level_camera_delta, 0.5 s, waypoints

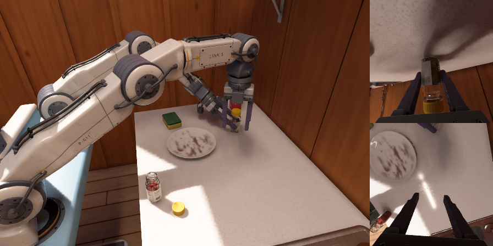R 145 423 623, 0 100 0, 96 0 -26, 58. L 196 563 838, 72 58 -38, 47 0 88, 42. Camera 604, -2 55 84, 100 4 0

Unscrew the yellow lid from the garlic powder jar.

R503517502 L482492408500500500483
